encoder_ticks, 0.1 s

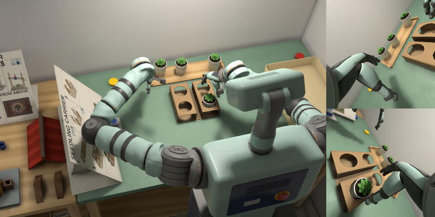R joints 52 26 -36 111 68 -112 72, 498 -36 123, 0 0 -100, 90 43 0, 77, tips 13 -5 104, 18 84 106, 3 83 105. L joints 64 62 -49 102 83 -76 54, 569 205 149, -1 1 -100, -93 36 2, 81, tips 13 13 101, 18 -92 103, 4 -92 104. Torso joints 233. Base. Camera -426 414 1363, 57 -15 -81, -24 -97 1
2641,2347,1636,3313,2824,777,2869,77,13,-5,104,18,84,106,3,83,105,2771,2753,1490,3211,2997,1178,2662,81,13,13,101,18,-92,103,4,-92,104,233,0,0,2048

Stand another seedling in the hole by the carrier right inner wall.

2673,2361,1668,3239,2838,822,2794,78,13,-6,104,17,84,106,3,85,105,2771,2753,1490,3211,2998,1178,2662,81,13,13,101,18,-92,103,4,-91,104,233,0,0,2048
